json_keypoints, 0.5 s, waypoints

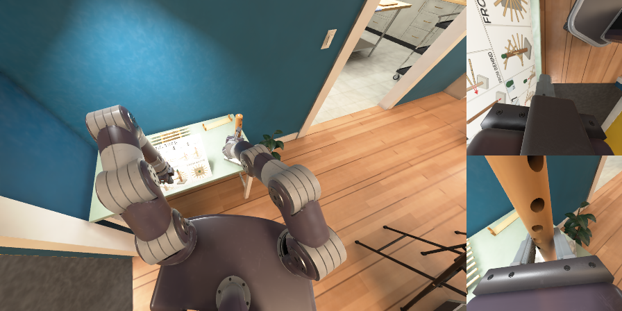R 654 28 207, 86 -13 -49, -15 -99 -1, 37. L 345 368 169, 0 -1 -100, -97 -24 0, 0. Base. Camera 15 8 928, 57 4 -82, 8 -100 0
{"right": {"points": [550.6, 43.5, 265.9, 658.6, 56.1, 207.5, 649.7, -0.6, 207.1]}, "left": {"points": [345.7, 368.7, 289.0, 335.8, 365.7, 169.0, 355.2, 370.6, 168.9]}, "base": [0.0, 0.0, 0.000]}

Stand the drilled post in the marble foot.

{"right": {"points": [550.2, 41.5, 265.1, 657.4, 49.3, 206.6, 649.9, 1.8, 206.3]}, "left": {"points": [345.7, 368.5, 289.0, 335.6, 365.5, 169.1, 355.4, 370.5, 169.0]}, "base": [-0.1, 0.1, 0.000]}
